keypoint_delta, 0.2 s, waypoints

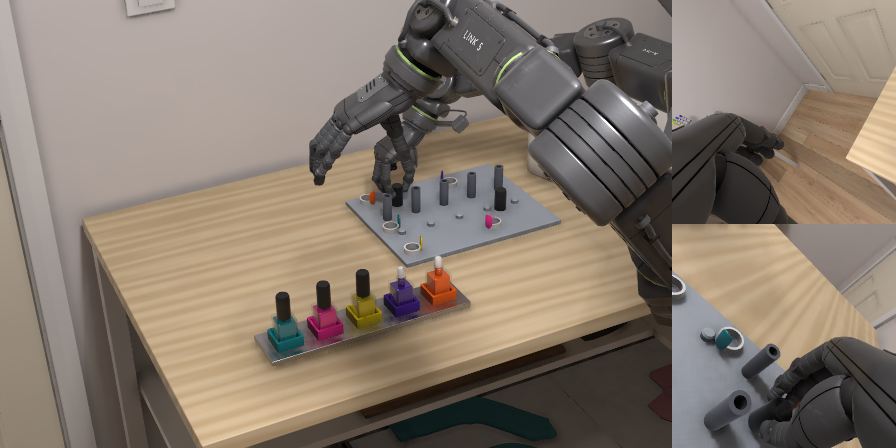R 68 949 1734, 0 100 0, -91 0 -42, 14, tips 13 25 104, 20 52 106, 5 52 105, -8 34 52, -17 33 47. L 8 581 1114, 0 100 0, 100 0 2, 81, tips 13 10 103, 18 -89 104, 3 -90 105, -11 -90 102, -24 -88 86. Base. Camera 993, -2 51 86, 100 4 0

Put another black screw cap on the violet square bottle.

R500461501488500493513500505t501513496i499493498m500493497r500500498l500500500 L500500500
